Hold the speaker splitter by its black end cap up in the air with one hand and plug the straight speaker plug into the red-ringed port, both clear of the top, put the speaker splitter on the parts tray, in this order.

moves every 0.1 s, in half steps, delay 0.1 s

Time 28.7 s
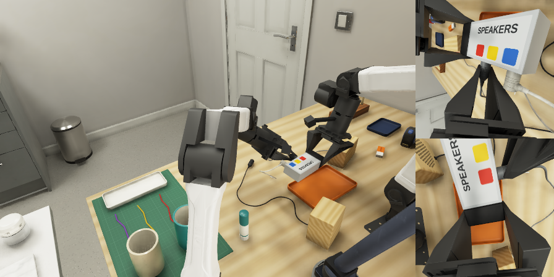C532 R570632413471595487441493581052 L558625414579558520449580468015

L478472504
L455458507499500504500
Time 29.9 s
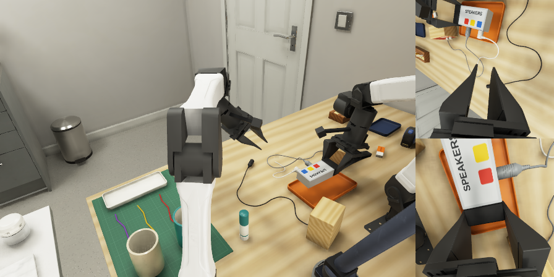C532 R586645417478597493459497591052 L532611411564575514434564460023

R522516496500510500500 L496498501
R510506498
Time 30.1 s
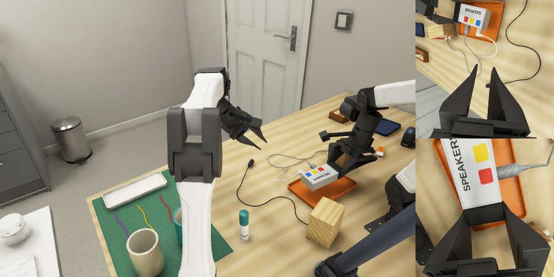C532 R590648417480598494463498593052 L532611412564575514434564460023

hold
hold
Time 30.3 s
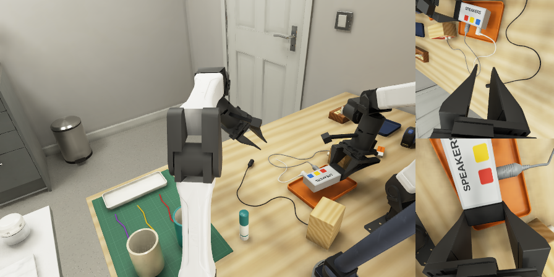C532 R591649416481598494465498594052 L532610412564575514434564461023

hold
R494514501
R494530499498500502500
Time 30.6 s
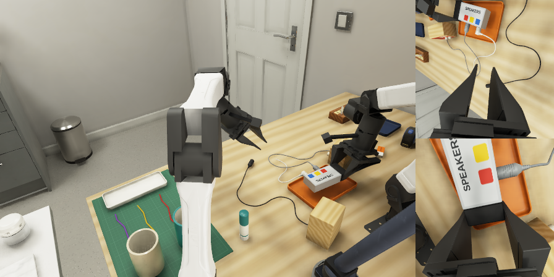C532 R592649416481598494465499594052 L532610412564575514434564460023

R493540497496502503500
R493538497
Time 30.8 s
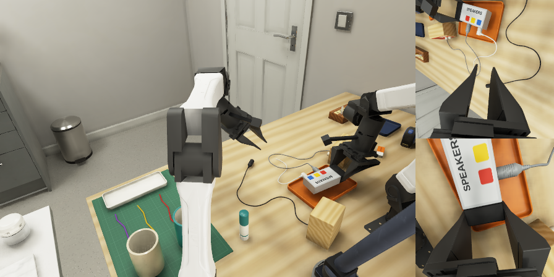C532 R592652416481598494465499594052 L532610412564575514434564460023

R491532495497500505500
R491524495
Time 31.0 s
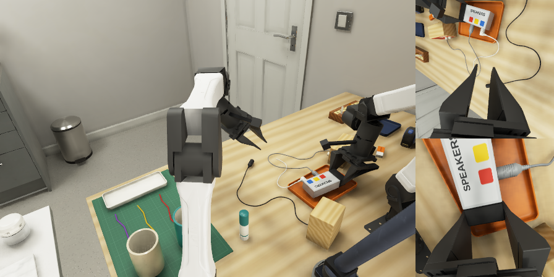C532 R592656416481598493466500594052 L532610412564575514434564460023

R493514497497500505500
hold
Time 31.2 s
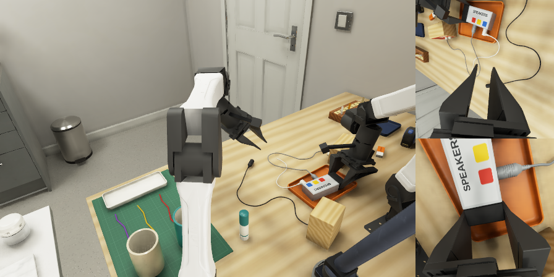C532 R591658416481598493465500594052 L532610412564575514434564460023

hold
R500504498
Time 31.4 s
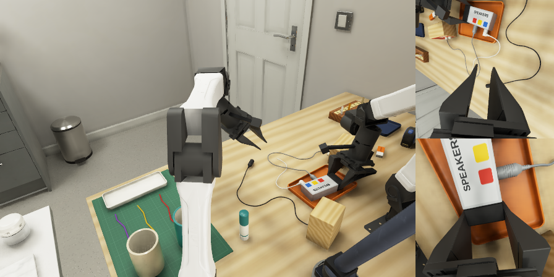C532 R591659416479597492466501594052 L532610412564575514434564460023

R500504498500500500511
R500506500
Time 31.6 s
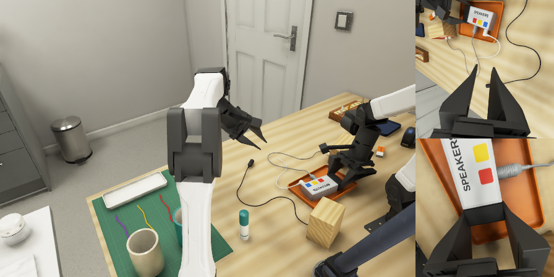C532 R591659415479597492465501594052 L532610412564575514434564460023

hold
R500490502
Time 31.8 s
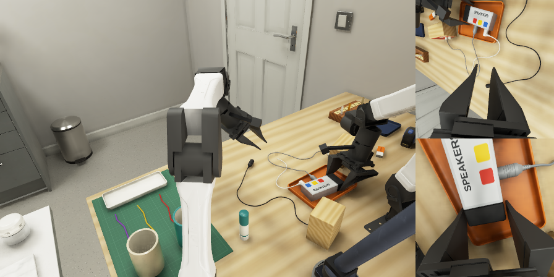C532 R591659415479597491466501594063 L532610412564575514434564460023

R500470502
R501442506504500501500
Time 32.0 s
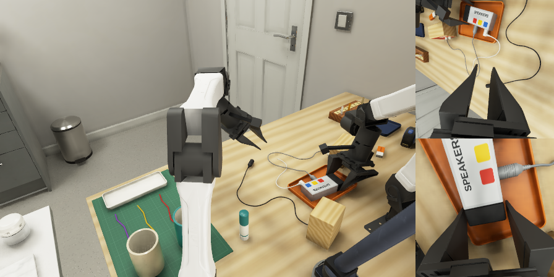C532 R591658415479597491466501594063 L532610412564575514434564460023

R504422510509500505500
R510412513514500510500
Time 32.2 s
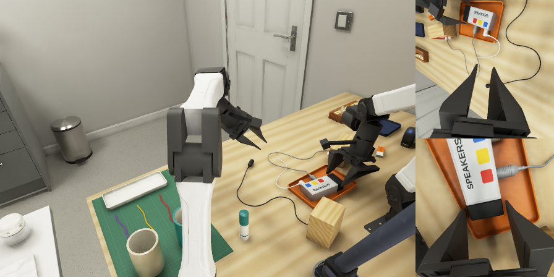C532 R591653416479597492466500594063 L532610412564575514434564460023

R516414512518500511500
R518426509518500511500
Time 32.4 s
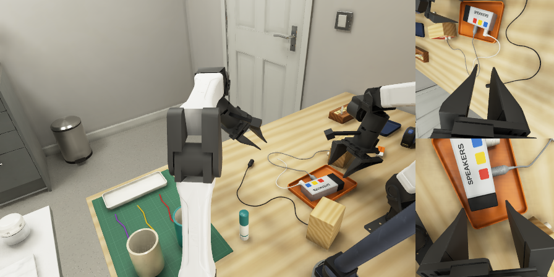C532 R592645417475597497466494594063 L532610412564575514434564460023

R517440507518500511500
R513456504514500510500
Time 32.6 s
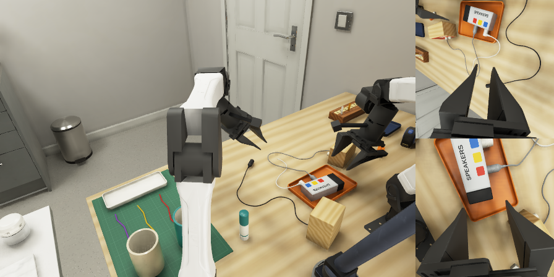C532 R594638418472596503466487593063 L532610412564575514434564460023

R509468503511500506500
R504480499
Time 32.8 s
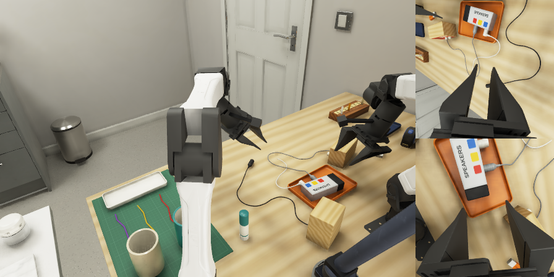C532 R595635418470595506467483593063 L532610412564575514434564460023

hold
hold
